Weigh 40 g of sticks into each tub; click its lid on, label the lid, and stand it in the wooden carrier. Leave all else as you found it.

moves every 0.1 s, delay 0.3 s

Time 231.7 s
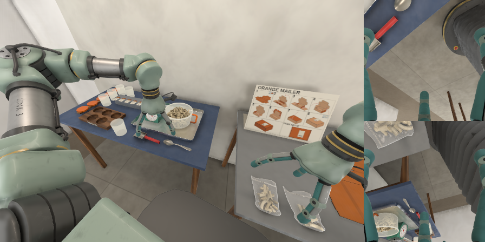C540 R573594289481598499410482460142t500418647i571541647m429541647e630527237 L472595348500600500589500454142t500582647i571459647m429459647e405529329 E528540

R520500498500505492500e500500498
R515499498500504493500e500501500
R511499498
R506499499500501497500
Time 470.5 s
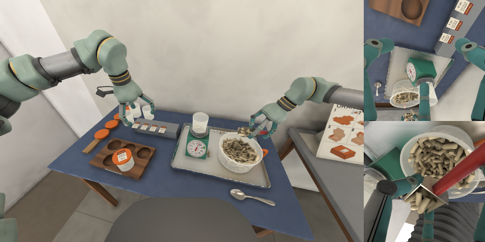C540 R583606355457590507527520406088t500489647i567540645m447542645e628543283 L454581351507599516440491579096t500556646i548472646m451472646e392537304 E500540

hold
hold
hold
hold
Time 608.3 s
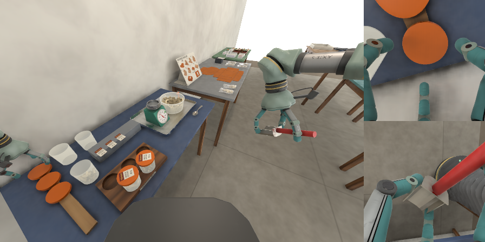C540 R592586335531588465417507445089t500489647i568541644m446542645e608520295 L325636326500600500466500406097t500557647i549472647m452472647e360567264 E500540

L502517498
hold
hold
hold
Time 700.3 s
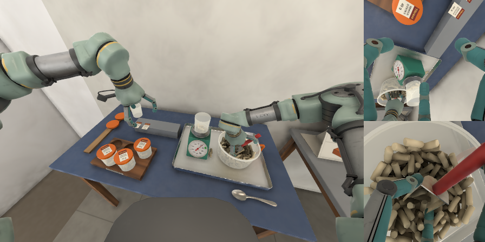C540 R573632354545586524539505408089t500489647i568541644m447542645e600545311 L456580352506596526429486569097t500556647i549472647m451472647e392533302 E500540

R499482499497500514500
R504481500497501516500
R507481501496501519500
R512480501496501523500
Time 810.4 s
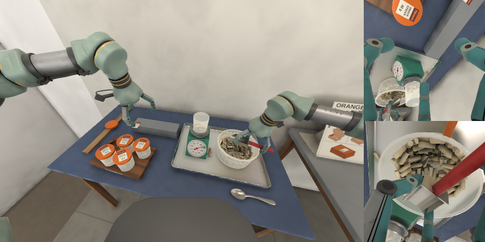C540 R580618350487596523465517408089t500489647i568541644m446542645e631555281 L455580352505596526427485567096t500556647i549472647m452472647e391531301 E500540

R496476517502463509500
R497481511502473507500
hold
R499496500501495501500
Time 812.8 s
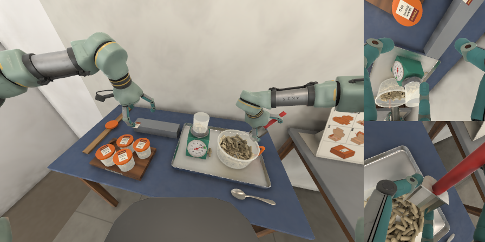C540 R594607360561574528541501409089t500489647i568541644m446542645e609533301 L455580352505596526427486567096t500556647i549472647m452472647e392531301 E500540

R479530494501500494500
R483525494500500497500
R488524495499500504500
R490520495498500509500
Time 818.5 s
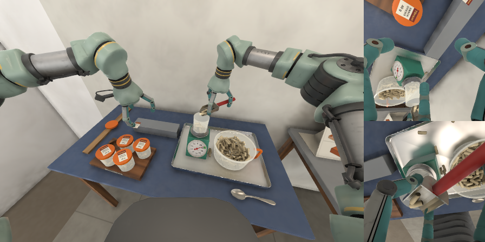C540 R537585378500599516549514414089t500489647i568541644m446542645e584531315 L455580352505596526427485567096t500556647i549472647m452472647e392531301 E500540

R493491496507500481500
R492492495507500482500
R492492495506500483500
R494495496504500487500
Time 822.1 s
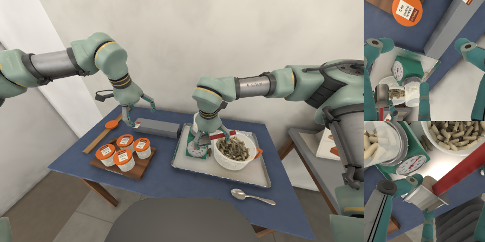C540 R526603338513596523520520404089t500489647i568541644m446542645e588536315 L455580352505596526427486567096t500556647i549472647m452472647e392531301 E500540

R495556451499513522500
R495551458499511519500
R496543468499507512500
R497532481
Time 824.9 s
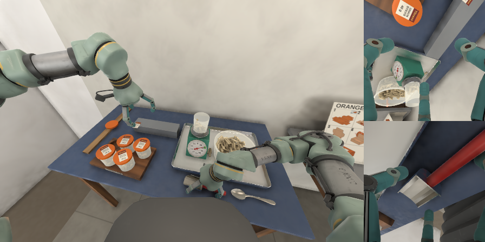C540 R522644310479596520488518402110t500465647i569541643m442544645e603581308 L455580352505596526427486567096t500556647i549472647m452472647e392531301 E500540

R502479506t500466500i478486506m499490501 L525501504499504500500
R503460513t500462500i486490507m491496501 L545503509498507500500
R506442518t500471500i511506502m484506500 L562505512498509501500
R516435515t500486500i517510500 L572507514497510501500
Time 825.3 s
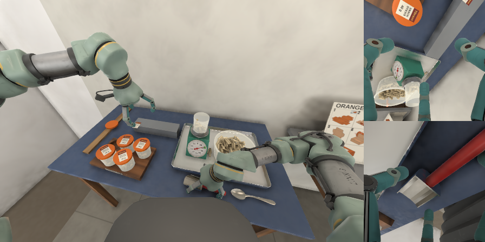C540 R522644309479596520488517402111t500462647i570541643m443542646e603581308 L455580352505596526427486567096t500556647i549472647m452472647e392531302 E500540

R530436509t500491499i513508498e531452481 L576507515497511501500
R545443500i506504498 L576507515498511500500
R555451493t500497499 L576507515498511500500
R561456488 L576506514498511500500
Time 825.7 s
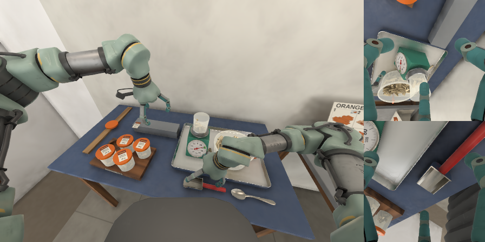C540 R524628315478595521487519403139t500422648i565537649m431540647e607570308 L473582356506597523434487574096t500556647i549472647m452472647e407531311 E500540

R563460487 L576506515498511501500
R563461487 L570506514498511501500
R562461487 L561506512498509500500
R558463488 L544504508499507499500
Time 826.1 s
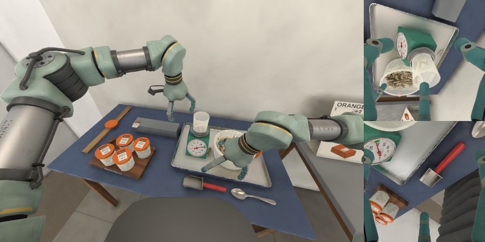C540 R538611314477595521487519403142t500417647i571541647m429541646e623556293 L495584361508598519443489581096t500556647i549472647m452472647e431531319 E500540

R550467489e522496444 L523501504
R536476491e514498460 L507499501
R519486495e507499479
R506495497e502500493
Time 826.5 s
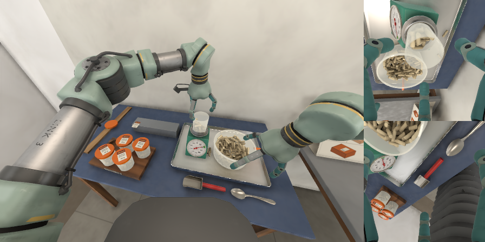C540 R562597310477595521487519403142t500417646i571541647m429541646e637553268 L520586366509599514454492588096t500556647i549472647m452472647e455534320 E500540

hold
hold
hold
R499498499
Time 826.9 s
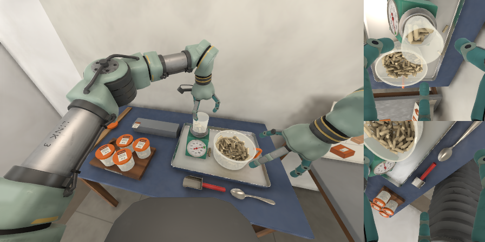C540 R572592308477595521487519403142t500417646i571541647m429541646e641553258 L523587367510598514455492589096t500556647i549472647m452472647e457535320 E500540

L499501498
L498515499
L497531499500499501500
R499499499 L497541499
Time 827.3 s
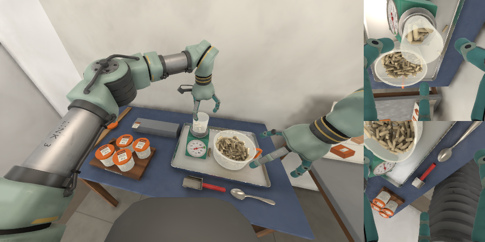C540 R572592308477595521487518403142t500417646i571541647m429541646e641553258 L523587367510598514455492589096t500556647i549472647m452472647e457535320 E500540

L498539499
L499526499
L499512498
hold
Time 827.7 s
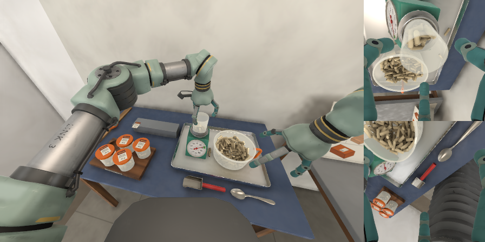C540 R572592308477595521487519403142t500417646i571541647m429541646e641553258 L523596367509599514455491589096t500556647i549472647m452472647e457540322 E500540

hold
hold
hold
hold
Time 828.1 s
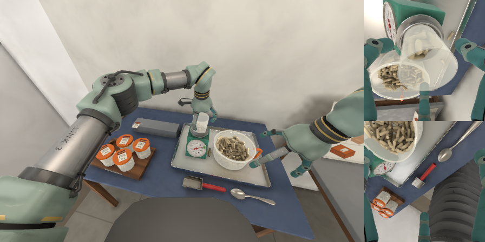C540 R572592308477595521487518403142t500417646i571541647m429541646e641553258 L523603367509599514455491589096t500556647i549472647m452472647e456544322 E500540

L498499499
L498499500
hold
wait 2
Lt500495500i497502500m503502500
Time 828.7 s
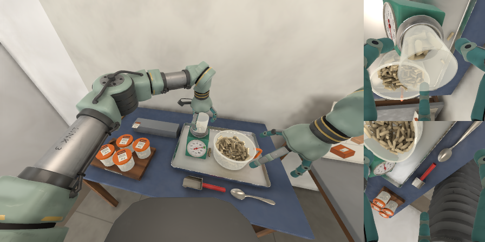C540 R572592308477595521487518403142t500417646i571541647m429541646e641553258 L523603367509599514455491589096t500556647i549472647m452472647e456544323 E500540

Lt500487500i490506500m510506500
hold
Lt500489500i490506500m510506500
Lt500489500i490506500m510506500
Lt500498499i497502499m503502499
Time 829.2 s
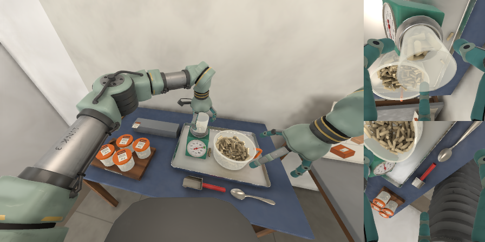C540 R572592308477595521487518403142t500417646i571541647m429541646e641553258 L522603367509599514455491589089t500552647i546474647m454474647e456544323 E500540

Lt500495498i493504498m507504498
Lt500495498i492504498m509505498
L499496498
L499483498m508505499
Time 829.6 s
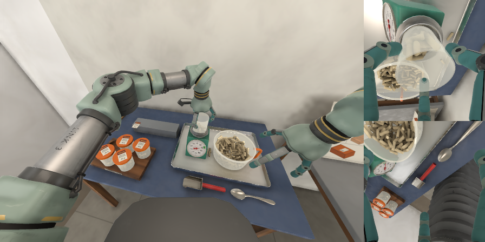C540 R572592308477595521487518403142t500417646i571541647m429541646e641553258 L522603367509599514455491589071t500542647i538478647m462478647e456544323 E500540

L497468498
L487455497
L474454495500499499500
L455473494500498500500e458487499
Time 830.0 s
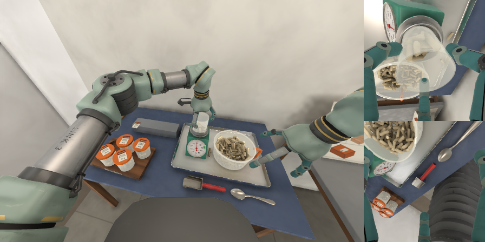C540 R572592308477595521487518403142t500417646i571541647m429541646e641553258 L522602367509599514455491589071t500542646i538479646m462478646e456543322 E500540

L442497493500497500500
L435518492500497500500
L434526492500497500500
L435529492500497500500
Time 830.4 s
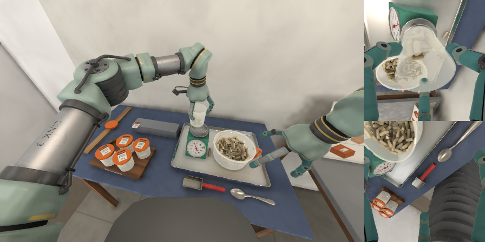C540 R572592308477595521487519403142t500417646i571541647m429541646e641553258 L515588367509598515454491588071t500542646i538479646m462478646e449534321 E500540

L439529492499497500500
L452528493
L468525495
L484517497
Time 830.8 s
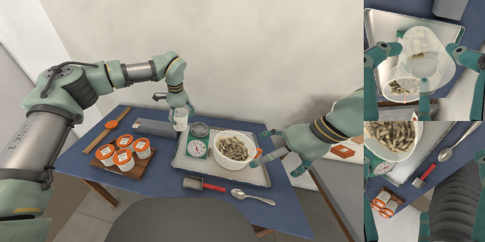C540 R572592308477595521487518403142t500417646i571541647m429541646e641553258 L494595364509598515451491587071t500542646i538479646m462478646e427539320 E500540

hold
hold
hold
hold
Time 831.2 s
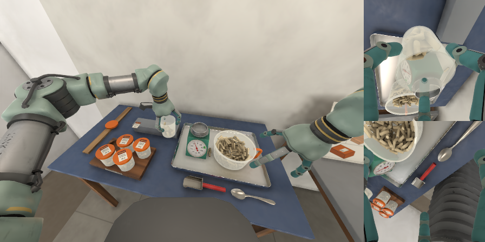C540 R572592308477595521487519403142t500417646i571541647m429541646e642553258 L481605363509599515449492586071t500542646i538479646m462478646e415545318 E500540

hold
B501505499
B502512497
L498499499 B503522494
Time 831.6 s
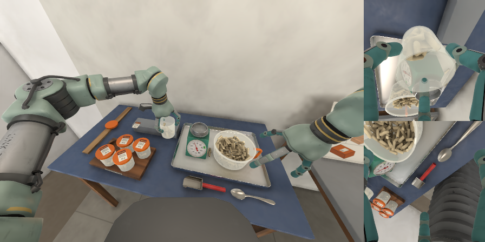C540 R572592308477595521487518403142t500417646i571541647m429541646e641553258 L481605363509599515449492586071t500542646i538479646m462478646e415545318 E500540

B504531491
B506540489
B508548486
B509554485
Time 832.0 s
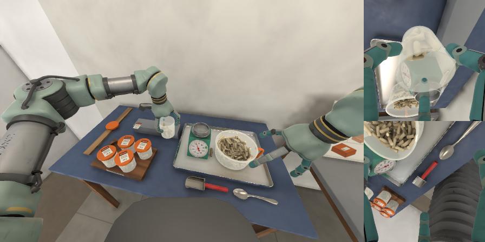C540 R571592308477595521487518403142t500417646i571541647m429541646e641553259 L480605363508599515449491586071t500542646i538479646m462478646e414545318 E500540

B510560483
B510565482
B511570480
B512573479
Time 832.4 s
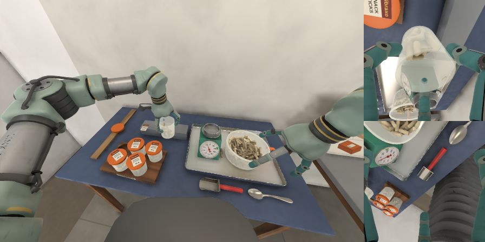C540 R571592308477595521487519403142t500417646i571541647m429541646e644553259 L480605363509599515449492586071t500542646i538479646m462478646e416546317 E500540

B513575479
B512575479
B512574479
B512572479
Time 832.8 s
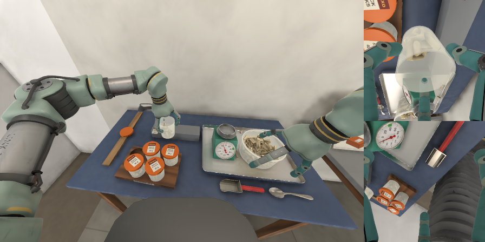C540 R572592308477595521487519403142t500417646i571541647m429541646e645553259 L480605363509599515449492586071t500542646i538479646m462478646e417546317 E500540

B512569480
B510565482
B509560483
B508554485
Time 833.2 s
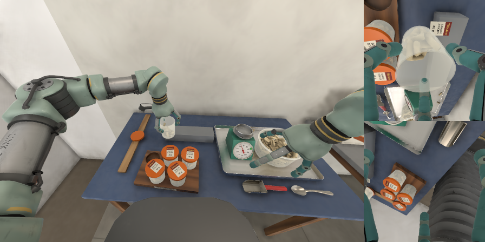C540 R572592308478595521487519403142t500417646i571541647m429541646e645553258 L481605363509599515449492586071t500542646i538479646m462478646e418546317 E500540

B508546487
B506538489
B505530491
B503521494
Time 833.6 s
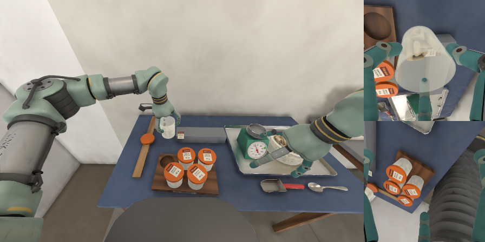C540 R572592308478595521487519403142t500417646i571541647m429541646e645553258 L481605363509599515449492586071t500542646i538479646m462478646e418545318 E500540

B502511497
Lm507506499
hold
hold
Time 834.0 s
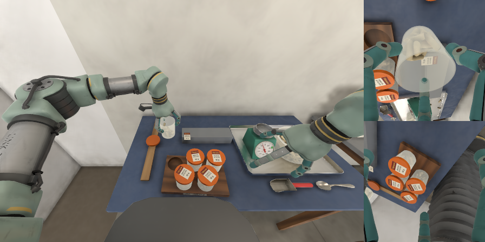C540 R572592308478595521487518403142t500417646i571541647m429541646e643553257 L481605363509599515449492586071t500542646i538479646m462478646e416545318 E500540

hold
hold
hold
L499524499
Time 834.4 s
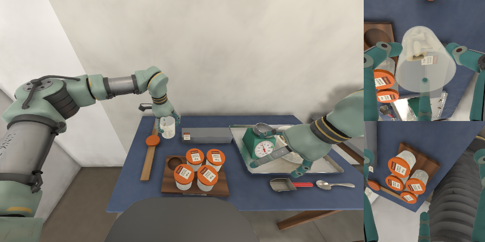C540 R572592308477595521487519403142t500417646i571541647m429541646e641553258 L481605363508599515449492586070t500543646i537479646m461479647e414545318 E500540

L501549500
L502571500
L501571501
L500553500
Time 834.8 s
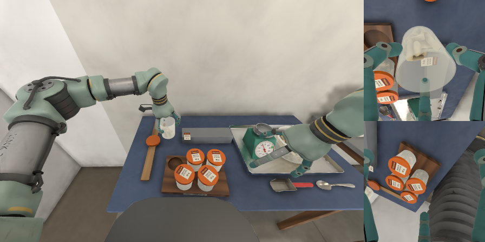C540 R572592308478595521487519403142t500417646i571541647m429541646e642553258 L481609363509599515449492586070t500543646i537479646m461479647e415546318 E500540

L499531499i494504499m508504499
L500514498
L500508498
L499506498
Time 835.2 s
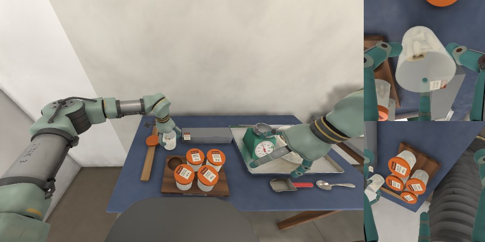C540 R572592308477595521487518403142t500417646i571541647m429541646e641553257 L481630363508599514449492586070t500543646i537478646m461479647e416561320 E500540

hold
hold
L499498499
hold
